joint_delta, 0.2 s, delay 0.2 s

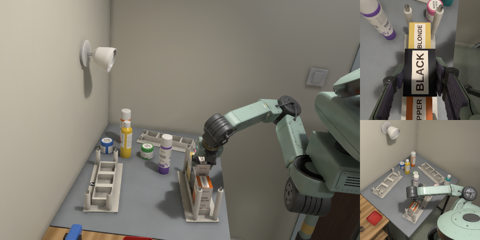R joints 93 110 -70 135 -87 107 123, 533 -223 154, 8 -50 -86, -99 -15 0, 49. Torso joints 602. Base. Camera 657 790 800, -2 -90 -43, -99 -3 11

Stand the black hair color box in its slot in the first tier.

R497495484505490494511498
